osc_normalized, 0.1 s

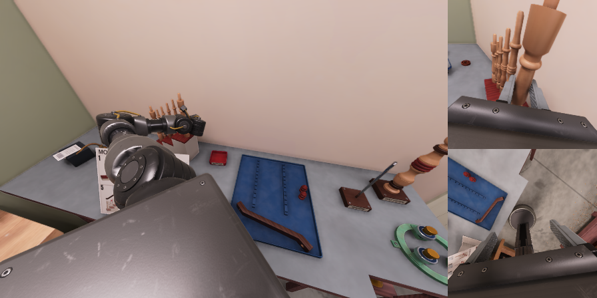R 444 -108 565, 0 0 -100, 0 -100 0, 110. L 269 848 307, -4 97 -26, 100 4 1, 29. Base. Head 60 42. Camera 92 72 758, 37 64 -67, 87 -50 0

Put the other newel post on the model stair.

[0.000, 0.000, 0.000, 0.000, 0.000, 0.000, -1.00, 0.000, 0.000, 0.000, 0.000, 0.000, 0.000, 0.12, 0.000, 0.000, 0.000, 0.000, 0.000]
